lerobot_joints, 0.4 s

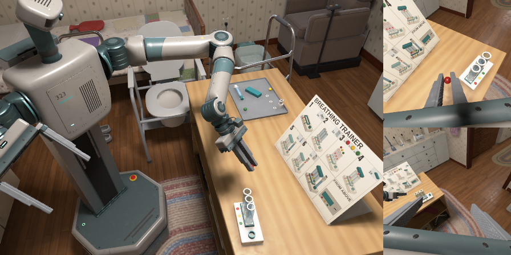R joints 90 65 -40 144 -93 92 78, 484 -264 1250, 74 27 -62, 12 -95 -28, 128. L joints 88 48 -100 113 -136 68 80, 710 251 934, 64 2 -77, 4 -100 0, 18. Torso joints 695. Base. Camera 975 -360 1780, -48 53 -70, 79 61 -7
{"right_j1.pos": 90.1, "right_j2.pos": 65.1, "right_j3.pos": -39.8, "right_j4.pos": 143.9, "right_j5.pos": -93.3, "right_j6.pos": 92.3, "right_j7.pos": 77.5, "right_grip.pos": 100, "left_j1.pos": 87.6, "left_j2.pos": 48.0, "left_j3.pos": -100.1, "left_j4.pos": 113.3, "left_j5.pos": -136.2, "left_j6.pos": 68.1, "left_j7.pos": 79.7, "left_grip.pos": 14, "t1.pos": 695.0, "forward.pos": 0.0, "left.pos": 0.0, "turn_left.pos": 0.0}

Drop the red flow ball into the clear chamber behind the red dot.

{"right_j1.pos": 90.5, "right_j2.pos": 64.8, "right_j3.pos": -39.8, "right_j4.pos": 143.7, "right_j5.pos": -93.1, "right_j6.pos": 92.5, "right_j7.pos": 77.6, "right_grip.pos": 100, "left_j1.pos": 87.0, "left_j2.pos": 38.2, "left_j3.pos": -98.4, "left_j4.pos": 106.0, "left_j5.pos": -134.1, "left_j6.pos": 66.4, "left_j7.pos": 75.6, "left_grip.pos": 12, "t1.pos": 693.3, "forward.pos": 0.1, "left.pos": -0.2, "turn_left.pos": 0.0}
